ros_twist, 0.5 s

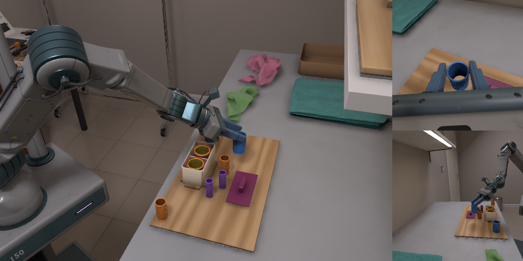R 412 539 142, 54 64 -54, 76 -65 0, 39. Camera 877 -156 761, -55 60 -59, 76 65 -4

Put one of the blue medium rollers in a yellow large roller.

twist: {linear: {x: -0.150, y: -0.113, z: 0.020}, angular: {x: 0.00, y: 0.01, z: -0.11}}
gripper: {position: 0.033}
